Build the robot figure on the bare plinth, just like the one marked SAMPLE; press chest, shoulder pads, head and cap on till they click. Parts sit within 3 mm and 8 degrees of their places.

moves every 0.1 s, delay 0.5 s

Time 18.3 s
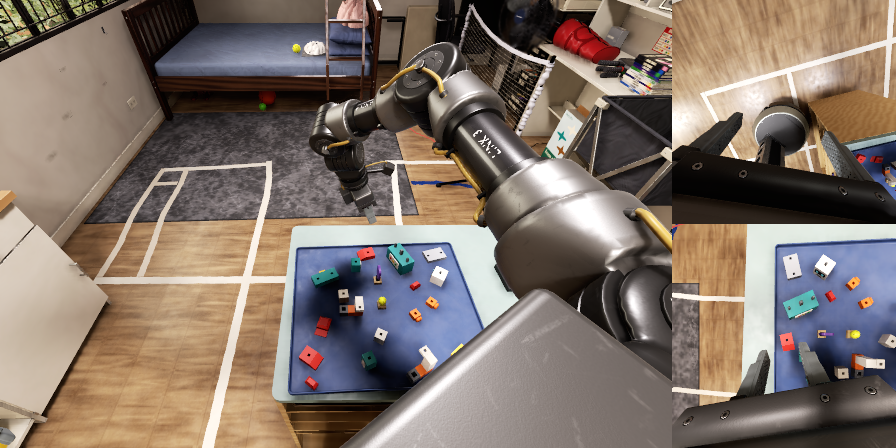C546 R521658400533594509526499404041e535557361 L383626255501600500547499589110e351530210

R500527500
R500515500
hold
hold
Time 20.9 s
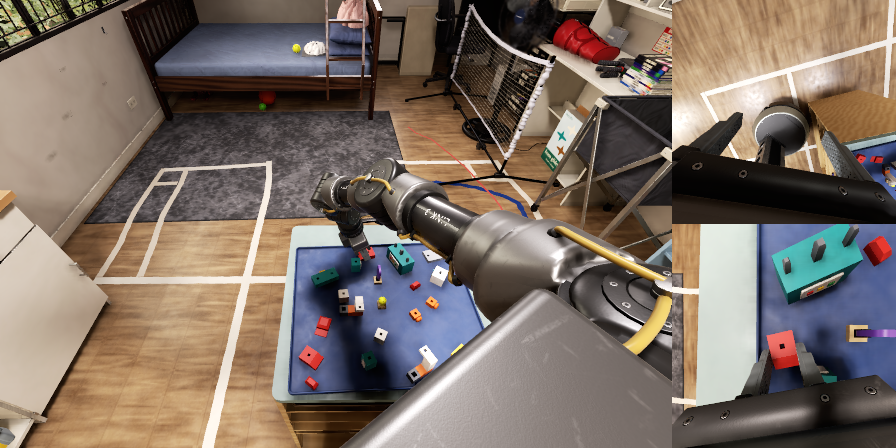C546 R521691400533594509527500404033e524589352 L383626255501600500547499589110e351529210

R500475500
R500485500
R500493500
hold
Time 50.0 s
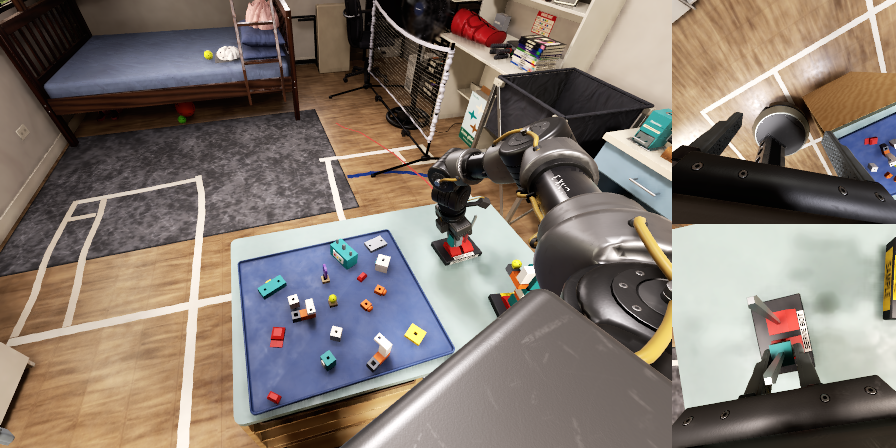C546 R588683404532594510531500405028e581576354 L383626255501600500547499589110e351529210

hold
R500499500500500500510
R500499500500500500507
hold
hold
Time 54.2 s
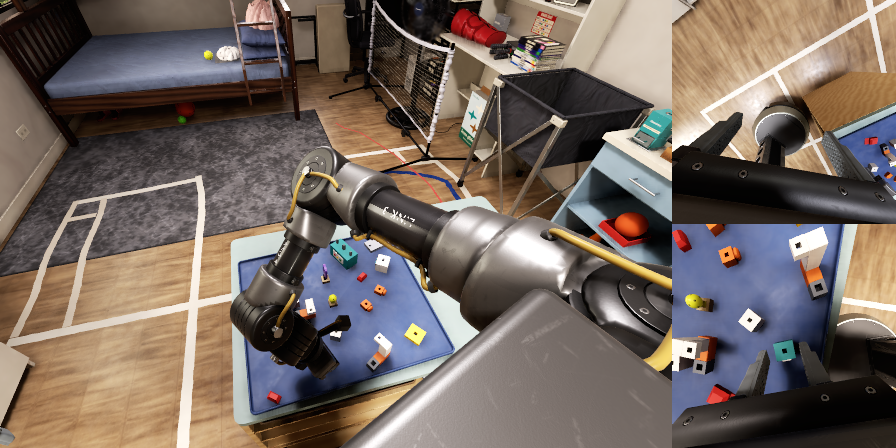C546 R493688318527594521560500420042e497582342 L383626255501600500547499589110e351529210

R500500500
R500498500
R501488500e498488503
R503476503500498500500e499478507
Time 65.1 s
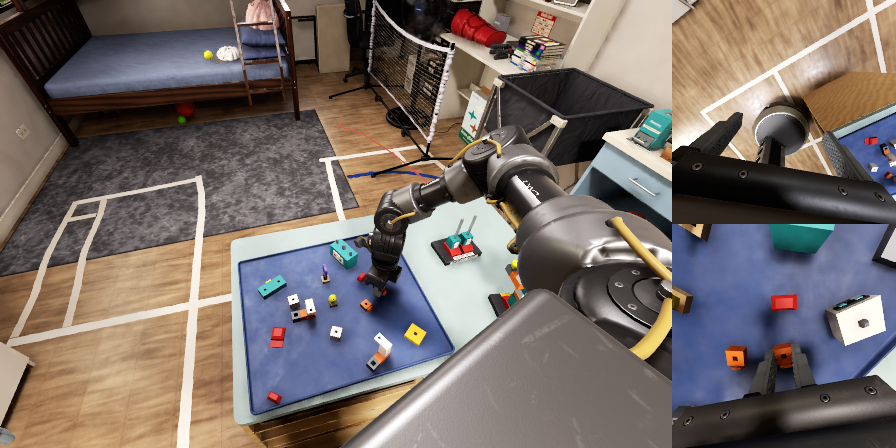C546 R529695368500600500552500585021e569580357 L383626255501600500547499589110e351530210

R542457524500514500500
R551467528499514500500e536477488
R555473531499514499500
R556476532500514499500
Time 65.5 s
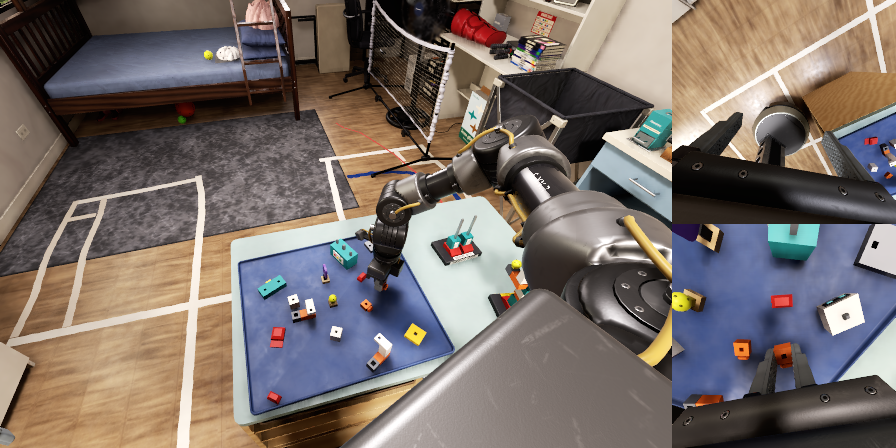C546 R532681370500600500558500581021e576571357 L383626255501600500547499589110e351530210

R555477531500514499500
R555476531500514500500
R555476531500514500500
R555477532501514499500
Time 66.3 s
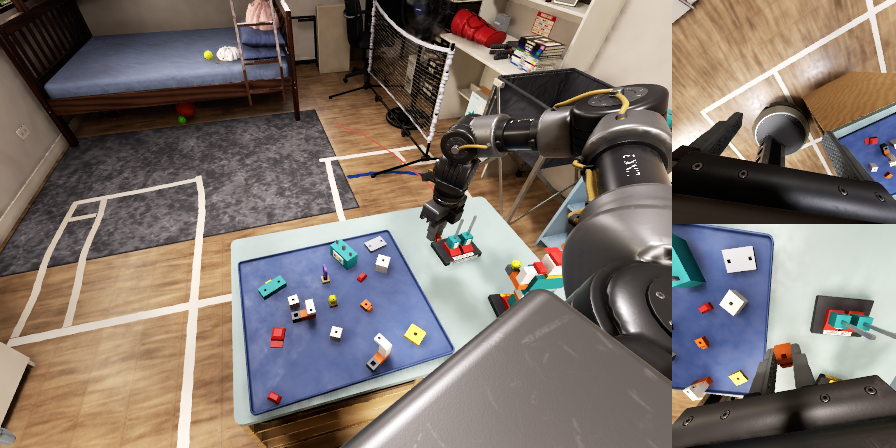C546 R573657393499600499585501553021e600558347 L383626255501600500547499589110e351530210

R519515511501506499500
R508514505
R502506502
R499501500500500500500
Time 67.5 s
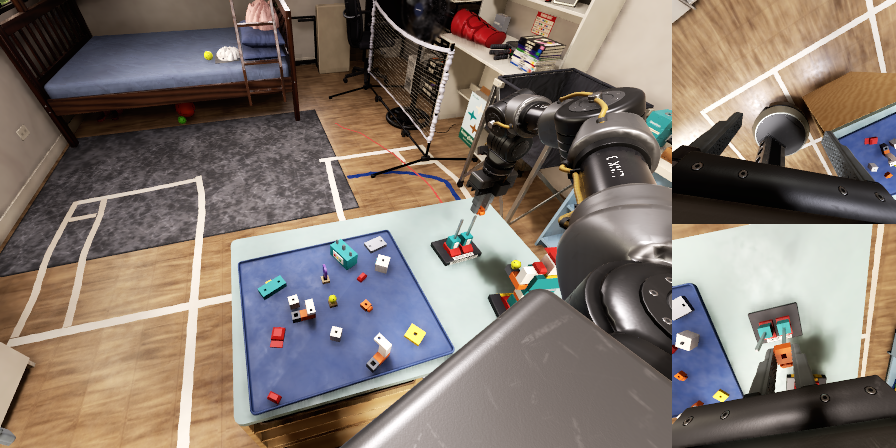C546 R599654408500600500595500531021e594562351 L383626255501600500547499589110e351530210

hold
hold
hold
R500506500
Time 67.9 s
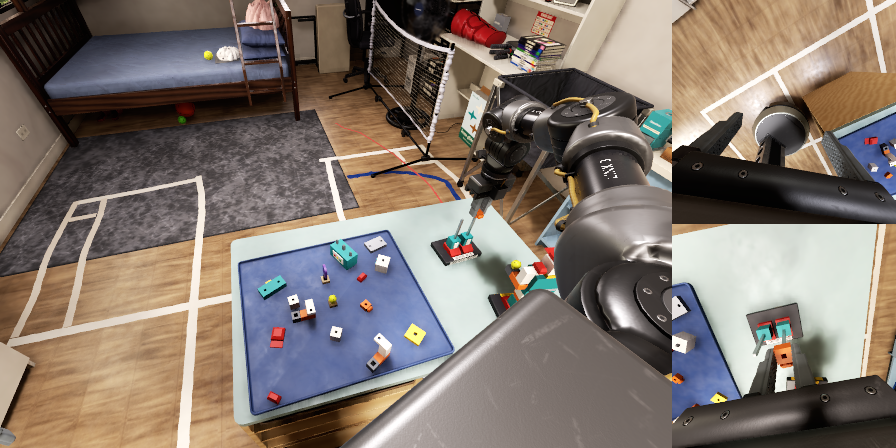C546 R598659408500600500595500531021e593564351 L383626255501600500547499588110e351530210

R500513500
R500522500
R500527500
R500532500e488521502
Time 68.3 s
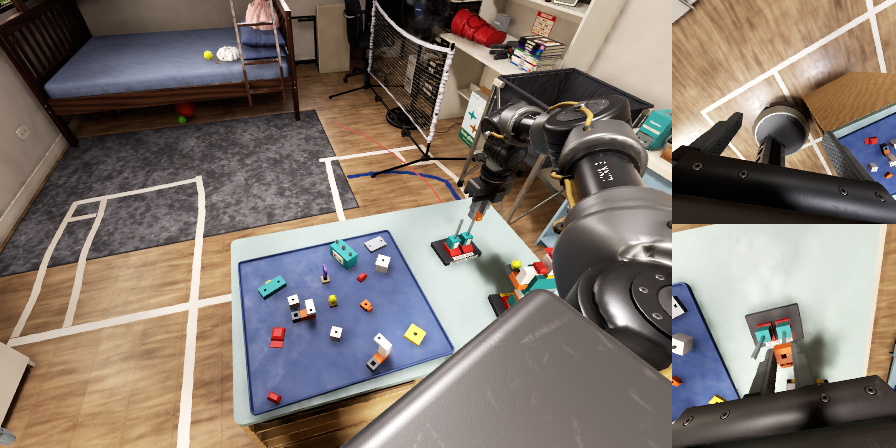C546 R599660408500600500595500531021e592565351 L383626255501600500547499589110e351530210

R500532500e487522502
R499524500
R500515500
R500509500
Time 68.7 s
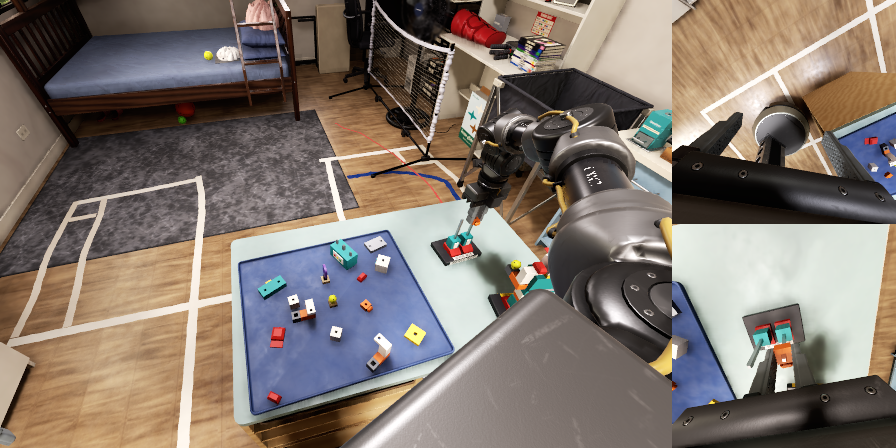C546 R599669408500600500595500531021e589570352 L383626255501600500547499588110e351530210

R500506500
hold
hold
hold
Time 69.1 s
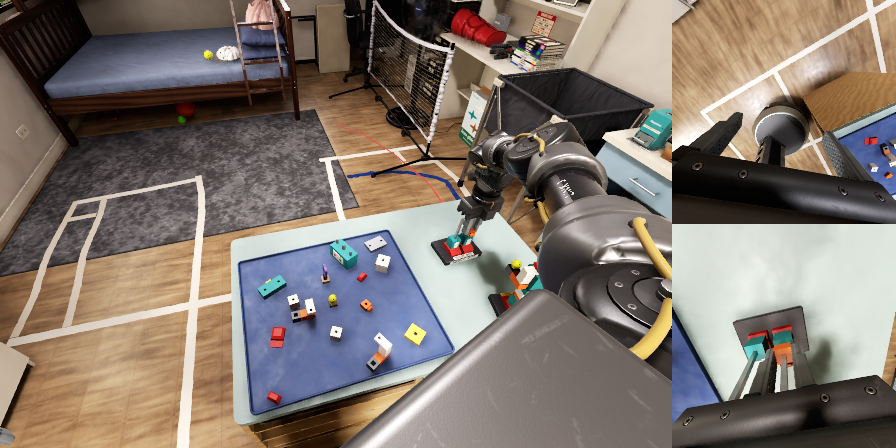C546 R599678408500600500595500531021e584577353 L383626255501600500547499589110e351529210

R500500500500500500510
R500500500500500500507
hold
hold
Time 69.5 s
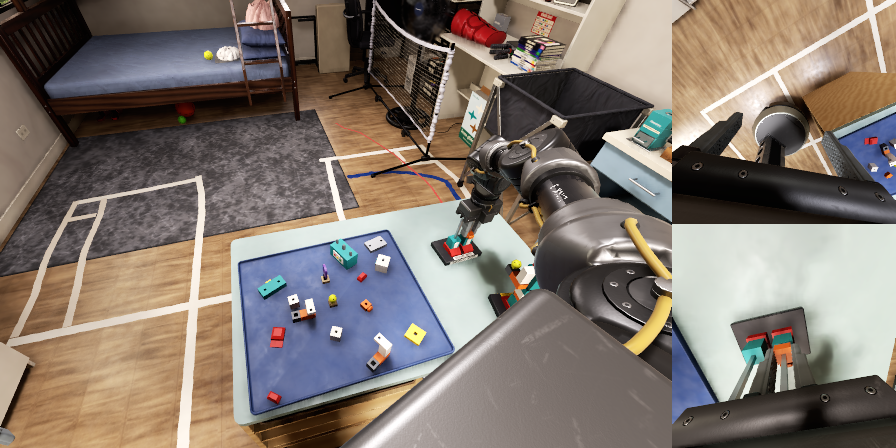C546 R599679408500600500595500531021e583579353 L383626255501600500547499589110e351530210

R500494499
R500483499
R500467500500498500500
R500452500500497500500
R499442499500495500500
R497437498500494500500
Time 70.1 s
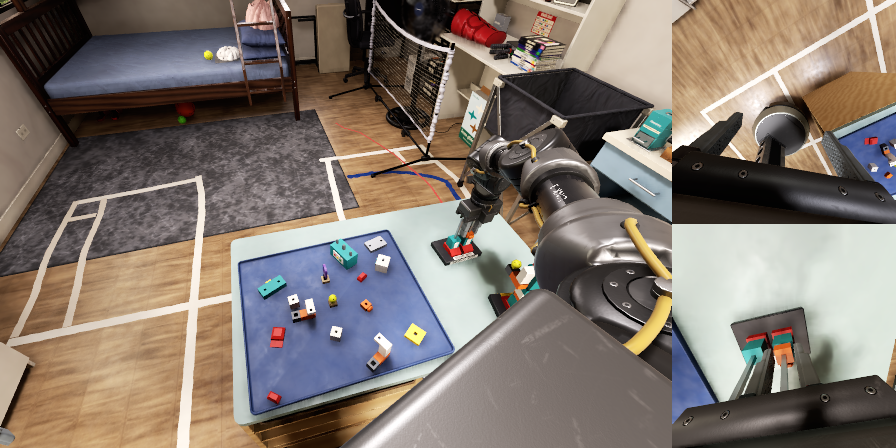C546 R599679408500600500595500531028e584578352 L383626255501600500547499589110e351529210

R487445491499494500500
R471463480499494500500
R458487472499494500508
R452509469499494500500
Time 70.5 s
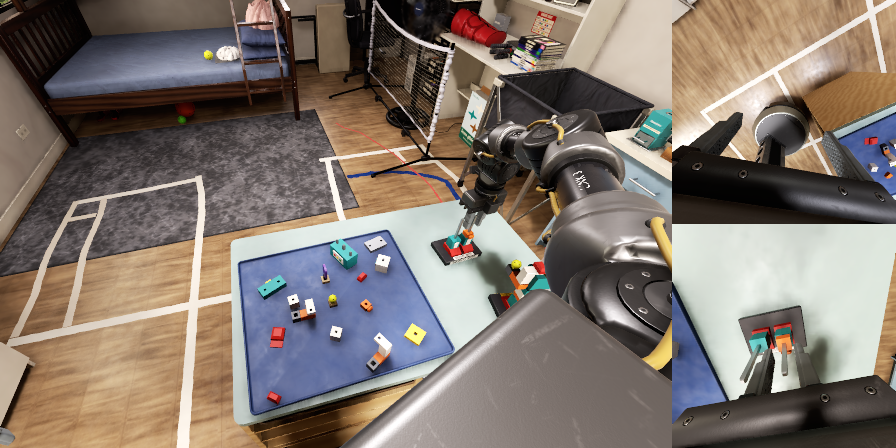C546 R598664408500600500594500534028e592564351 L383626255501600500547499588110e351530210

R450524468499495500500
R449530467499494500500
R450529468500494501500
R450529468500494501500e485507510
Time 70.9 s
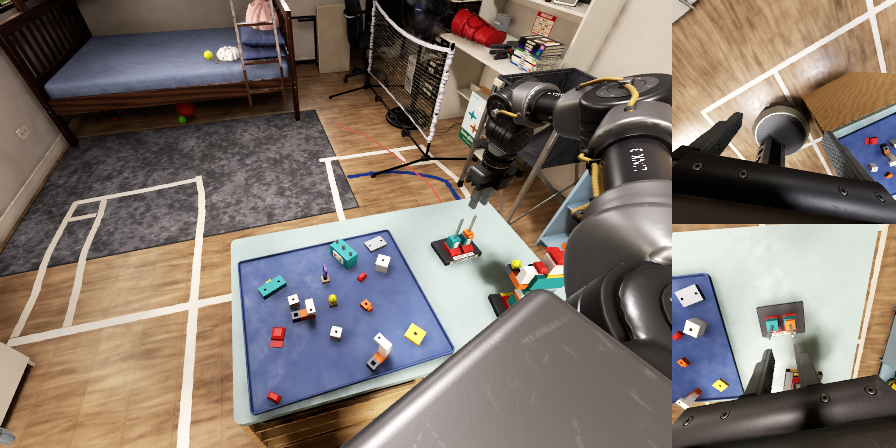C546 R591646403500600501591500542028e602554346 L383626255501600500547499589110e351530210

R451529467500495501500
R451529467499494500500
R451529468499494500500
R450529469500494501500
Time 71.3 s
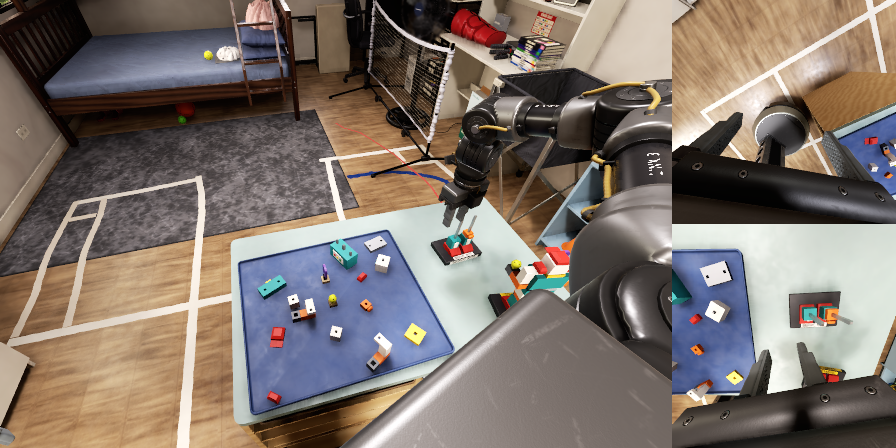C546 R571655390501600500587499550036e601558346 L383626255501600500547499589110e351529210

R450529468500494501500
R451529467500494501500
R454529469500495500500e458521511
R459527473500495500500e459521508
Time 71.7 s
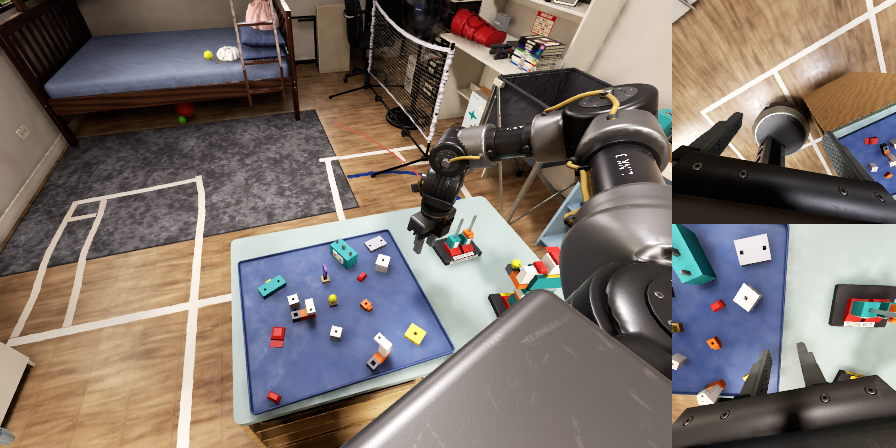C546 R551666377501600500583499556036e591562352 L383626255501600500547499589110e351529210

R466524479500496500500e465519505
R476522485500497501500e474517502
R487516491500498501500
R495507496
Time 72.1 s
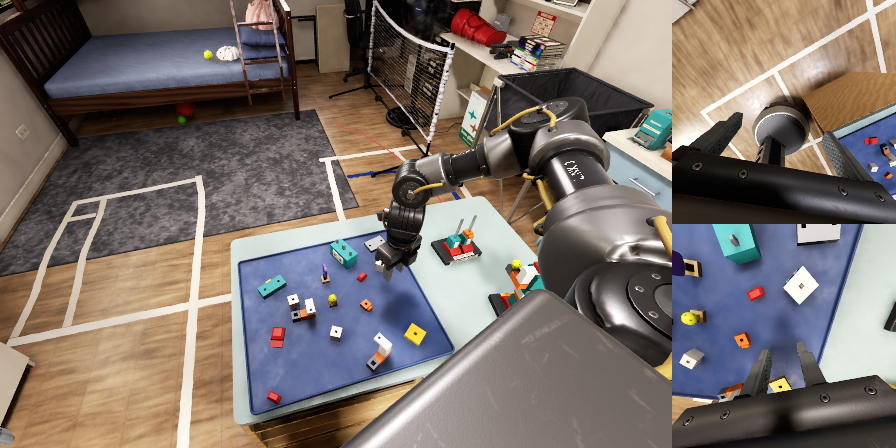C546 R531678364500600500578500563036e576571357 L383626255501600500547499589110e351529210

R499501499
hold
hold
hold
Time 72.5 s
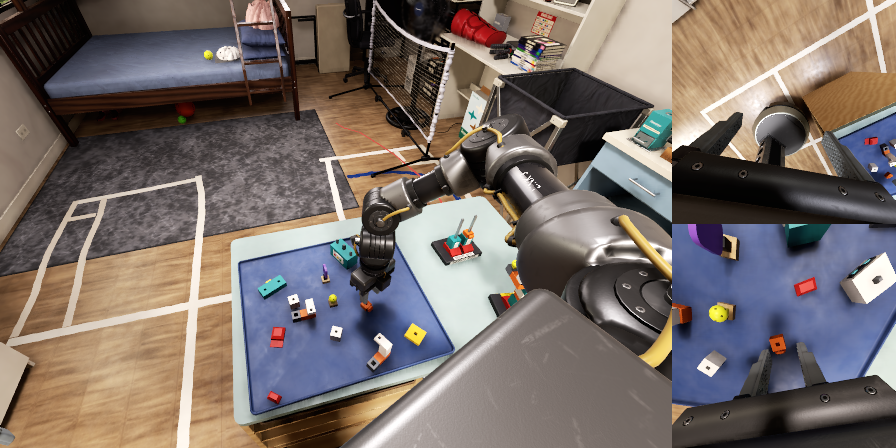C546 R519688357500600500574500567036e564577358 L383626255501600500547499588110e352529210

hold
R501500501
hold
hold
hold
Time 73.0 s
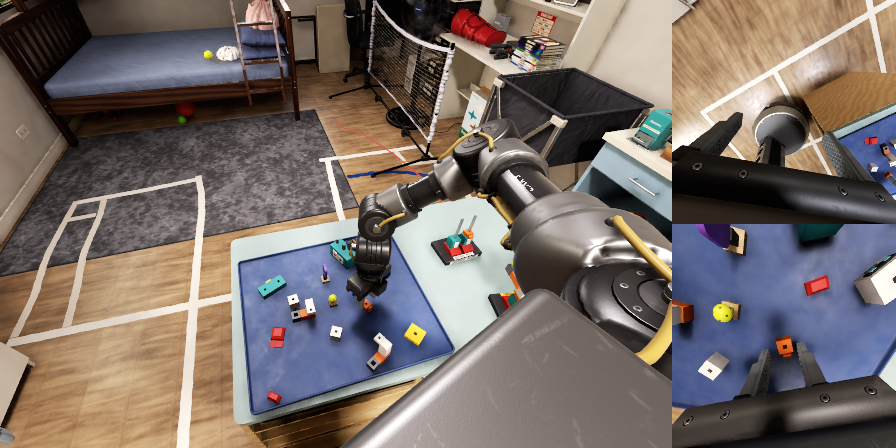C546 R518689356500600500574500567036e564578358 L383626255501600500547499589110e351529210

R500505500
R500511500
R500514500
R500513500
R500509499
R500506499500500500464
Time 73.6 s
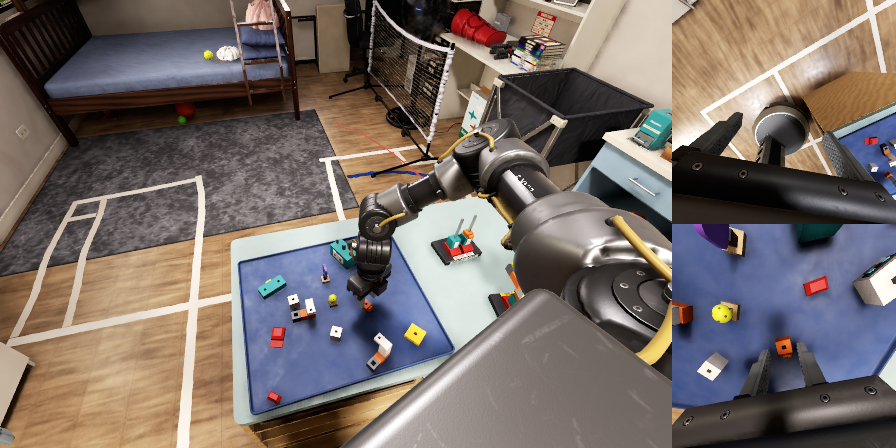C546 R518689356500600500574500567036e564578358 L383626255501600500547499589110e351529210

R500503500
hold
hold
R501498500
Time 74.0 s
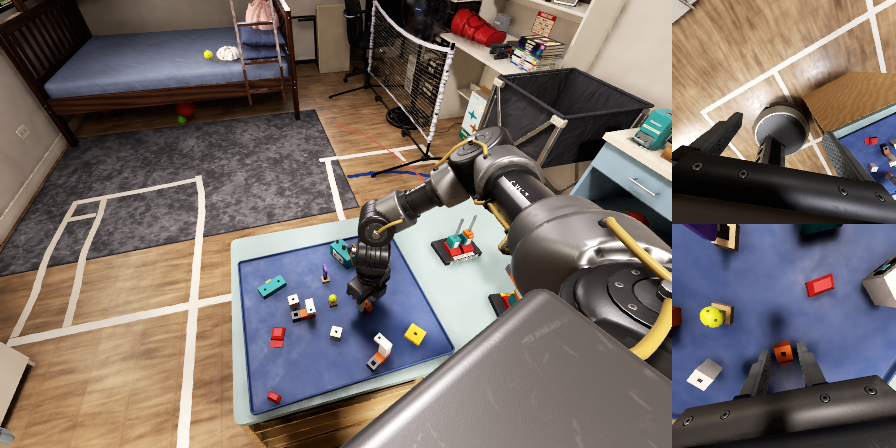C546 R518694356500600500574500567036e563582358 L383626255501600500547499589110e351529210

R501488500
R504477503500501500500
R517468512500504500500
R533466523500506500500
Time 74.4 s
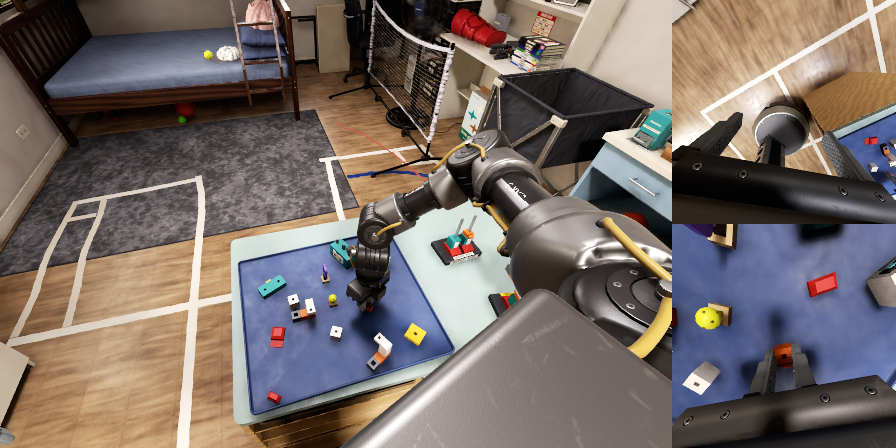C546 R518695356500600500574500567021e562582357 L383626255501600500547499589110e351529210

R545466530500508500500
R549469533500508500500
R550470535500508499500e538475490
R549471534500508499500
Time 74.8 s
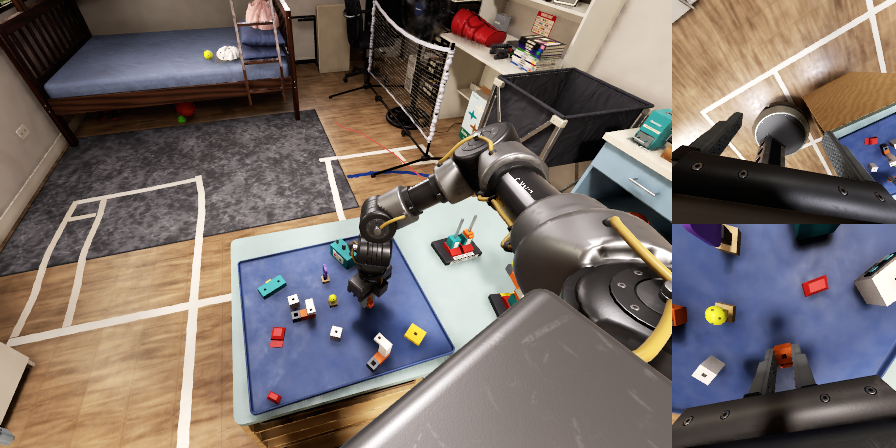C546 R523685359500600500576500565021e567577358 L383626255501600500547499588110e352529210

R549470534500508499500
R549470534500509500500
R549470534500509500500
R550471534500508500500
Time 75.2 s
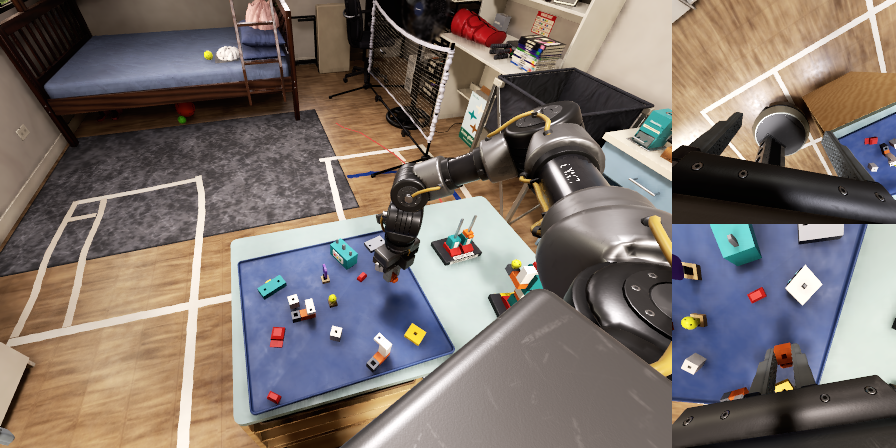C546 R542673373500600500583500556021e584566354 L383626255501600500547499589110e351529210

R550470535500508499500
R549471535500508499500
R546477532500508499500e499492501
R542487529500507499500e492494506
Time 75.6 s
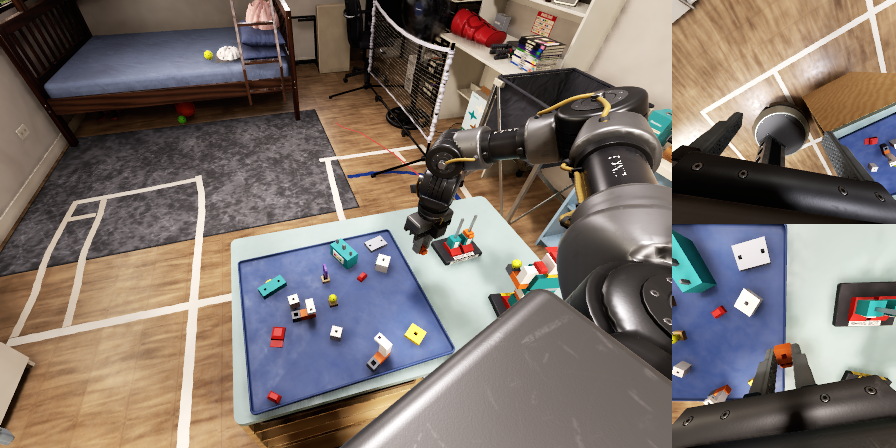C546 R560662385500600500588500547021e597560349 L383626255501600500547499588110e351529210

R531501522501505499500
R518513514501503499500
R507513505
R502506501500501500500
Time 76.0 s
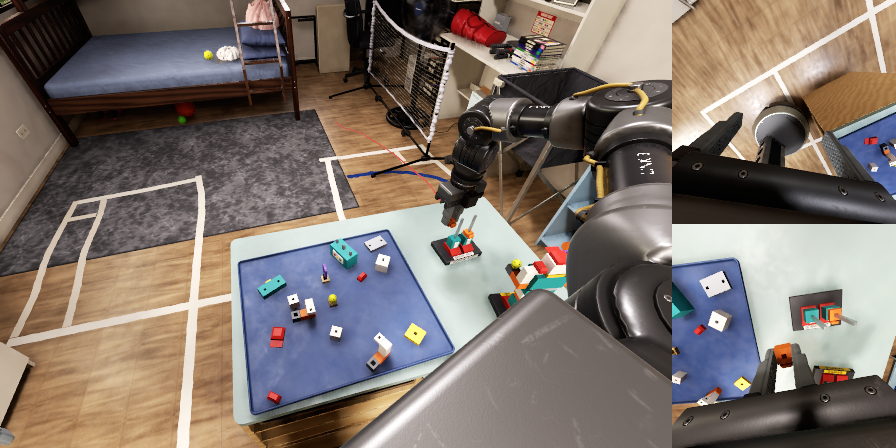C546 R579651398499600499593501537021e600556347 L383626255501600500547499589110e351529210

R500500500
hold
hold
hold
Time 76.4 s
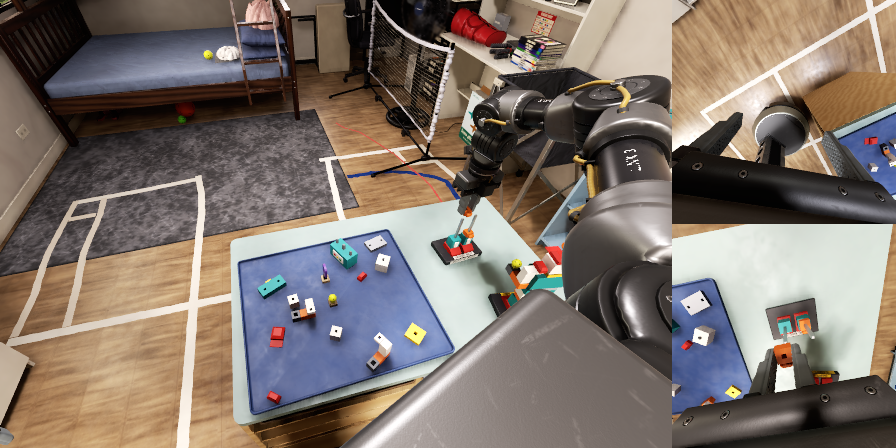C546 R588653404500600500595500532021e597557349 L383625255501600500547499589110e351529209

hold
R499500499
R499500499
hold
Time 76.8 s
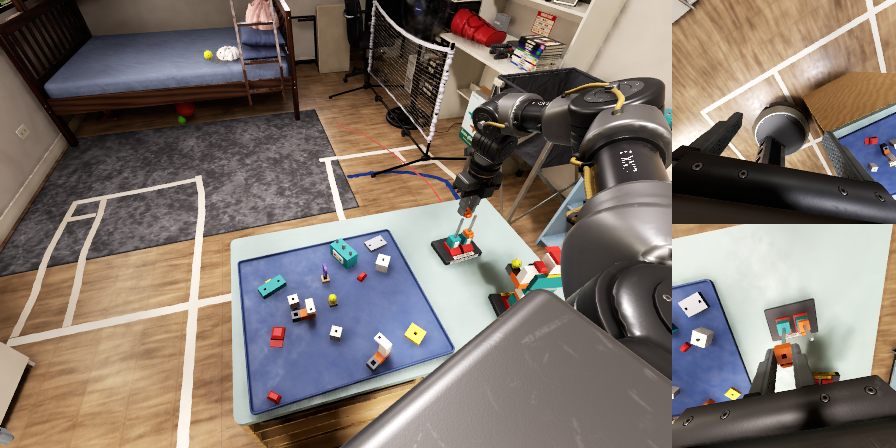C546 R588653405500600500595500531021e597558349 L383625255501600500547499589110e351529210

hold
R500505500
R500510500
R501511500
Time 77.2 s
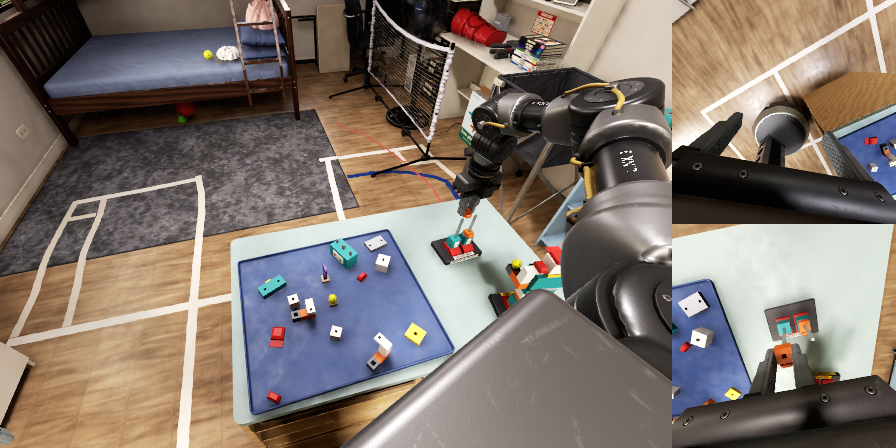C546 R588653404500600500595500531021e597558349 L383625255501600500547499589110e351529210

R500509501
R500507500
R500506500
R500504500
R500502500
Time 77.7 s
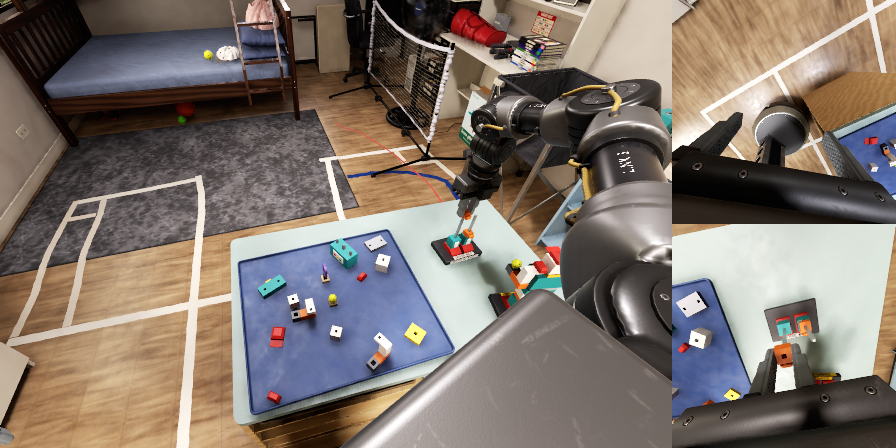C546 R588656404500600500595500531021e596559350 L383625255501600500547499588110e351529210

hold
hold
hold
hold
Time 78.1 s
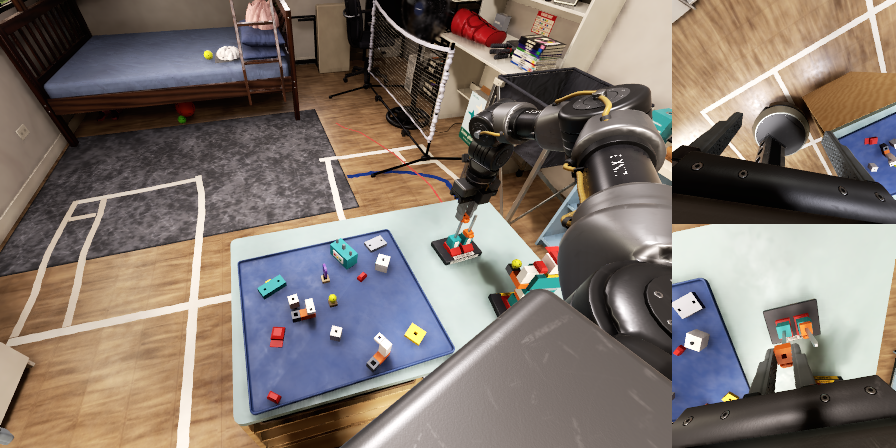C546 R588659404500600500595500531021e595561350 L383625255501600500547499588110e351529210

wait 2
R500505499
R500513499
R500522500
R500528500
R500532500
R500531499
